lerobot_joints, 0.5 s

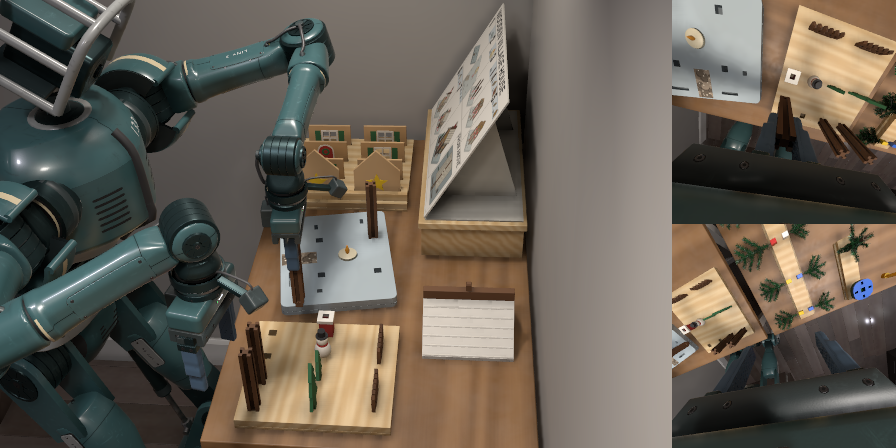R joints 117 62 -93 100 -73 108 -139, 424 -322 329, 0 0 -100, 0 -100 0, 84. L joints 105 26 -101 111 -79 81 -83, 385 56 188, 0 0 -100, 24 -97 0, 19. Torso joints 391. Base. Camera 902 -1099 1202, -28 75 -60, 95 31 -6
{"right_j1.pos": 117.1, "right_j2.pos": 61.9, "right_j3.pos": -93.3, "right_j4.pos": 100.4, "right_j5.pos": -73.2, "right_j6.pos": 107.8, "right_j7.pos": -139.2, "right_grip.pos": 76, "left_j1.pos": 105.1, "left_j2.pos": 26.4, "left_j3.pos": -101.0, "left_j4.pos": 111.2, "left_j5.pos": -78.7, "left_j6.pos": 81.1, "left_j7.pos": -83.2, "left_grip.pos": 18, "t1.pos": 391.2, "forward.pos": 0.0, "left.pos": 0.0, "turn_left.pos": 0.0}

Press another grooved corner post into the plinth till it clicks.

{"right_j1.pos": 117.2, "right_j2.pos": 61.9, "right_j3.pos": -93.2, "right_j4.pos": 100.4, "right_j5.pos": -73.2, "right_j6.pos": 107.9, "right_j7.pos": -139.2, "right_grip.pos": 76, "left_j1.pos": 106.2, "left_j2.pos": 41.7, "left_j3.pos": -103.6, "left_j4.pos": 107.9, "left_j5.pos": -79.5, "left_j6.pos": 83.9, "left_j7.pos": -97.9, "left_grip.pos": 0, "t1.pos": 390.3, "forward.pos": 0.0, "left.pos": 0.0, "turn_left.pos": 0.0}
